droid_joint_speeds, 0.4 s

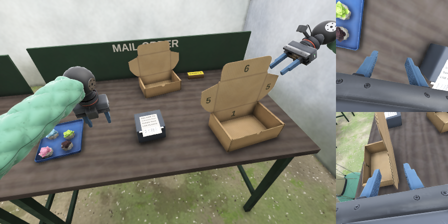R joints 91 50 -74 84 136 -79 -58, 854 -229 1058, -9 81 -58, 100 9 -2, 50. L joints 123 61 -121 91 100 -79 31, 838 521 942, 18 1 -98, 9 -100 0, 60. Torso joints 469. Base. Camera 313 350 1416, 73 -14 -67, -21 -98 -3

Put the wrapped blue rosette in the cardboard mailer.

[-0.06, -0.11, -0.02, 0.15, -0.09, 0.23, 0.13, 0.55, -0.16, -0.12, -0.01, -0.78, 0.22, -0.18, -0.67, 0.45, 0.001, 0.000, 0.000, 0.000]
